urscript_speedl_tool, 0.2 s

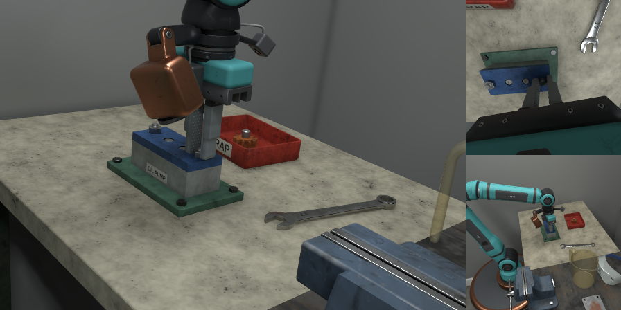R -13 263 720, 0 100 0, 76 0 -65, 16. Camera 339, 4 35 94, 99 -11 0

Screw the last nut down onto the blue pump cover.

speedl(in_tool([0.000, 0.000, 0.000, 0.00, 0.00, 0.08]), a=5)
rq_move(254)
